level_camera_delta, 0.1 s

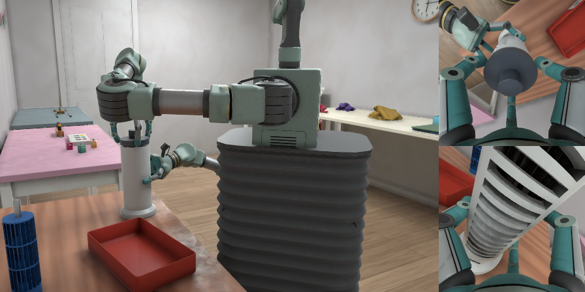R -287 362 1154, -69 14 -71, -72 0 70, 90, tips 0 -73 144, 35 26 146, -35 27 146. L -272 230 1137, 0 100 0, 42 0 -91, 90, tips 0 51 146, 47 -28 146, -45 -27 147. Base. Camera 1224, 0 22 98, 100 0 0

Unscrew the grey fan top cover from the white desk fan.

R499500500500500500485t500548498i481466488m518465489 L500501500500515500512t500510500i507496500m492496500 B500500500
